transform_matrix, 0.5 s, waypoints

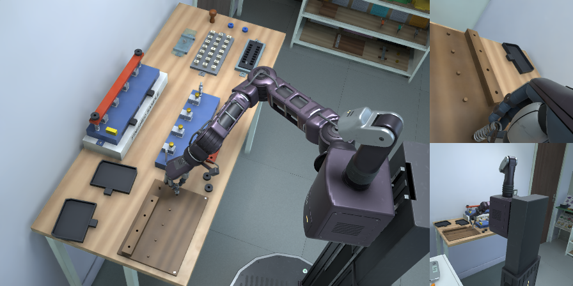R 494 -109 59, 0 0 -100, 89 45 0, 6, tips 11 29 105, 21 48 106, 6 48 106, -8 34 52, -17 33 47. Base. Camera 381 614 1284, 1 -59 -80, -99 -13 8
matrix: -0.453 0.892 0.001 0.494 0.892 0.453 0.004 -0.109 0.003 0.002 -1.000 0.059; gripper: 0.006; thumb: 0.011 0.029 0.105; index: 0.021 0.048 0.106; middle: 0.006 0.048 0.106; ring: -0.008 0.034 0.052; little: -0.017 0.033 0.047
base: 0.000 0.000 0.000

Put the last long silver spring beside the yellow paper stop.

matrix: -0.477 0.879 0.027 0.523 0.879 0.476 0.013 -0.162 -0.001 0.029 -1.000 0.126; gripper: 0.000; thumb: 0.014 0.039 0.101; index: 0.019 0.042 0.104; middle: 0.005 0.042 0.103; ring: -0.008 0.033 0.049; little: -0.018 0.034 0.044
